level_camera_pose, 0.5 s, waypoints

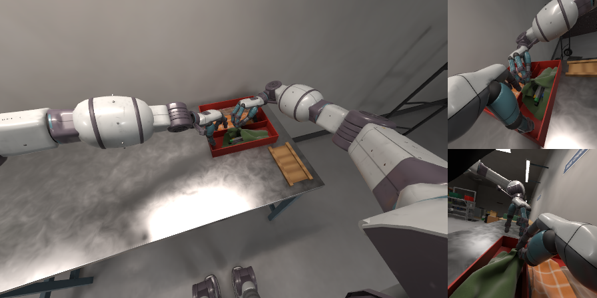R 74 585 568, -44 74 -51, -82 -56 -12, 0, tips 21 53 151, 33 68 154, 5 68 154. L -21 563 491, 27 96 4, -52 18 -84, 57, tips 22 -4 153, 21 -110 155, 8 -55 93. Base. Head -14 54. Camera 672, 0 81 58, 100 0 0
R519646392456574449418444488000t500500500i500500500m500500500 L495641373527596504448518416057t500500500i500500500m500500500 B500500500 E500500

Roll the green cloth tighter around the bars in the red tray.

R519647396457576452418444486000t504524489i497481491m501491496 L497641371519598499431513429031t500482500i501521500 E501500
